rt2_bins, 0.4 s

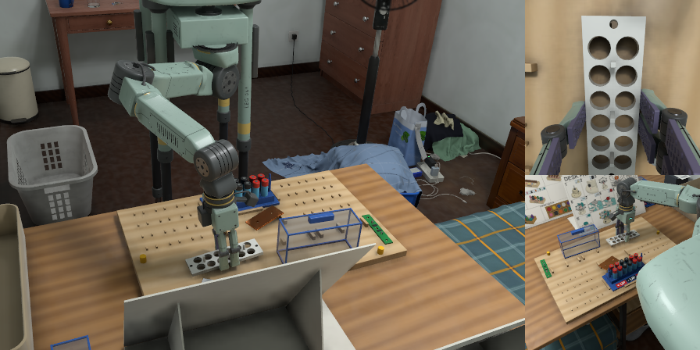R 786 -136 43, -1 8 -100, 100 8 0, 51. Base. Camera 1686 -408 833, -79 31 -53, 34 94 4

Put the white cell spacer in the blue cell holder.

0 102 141 161 125 128 127 163 128 128 128
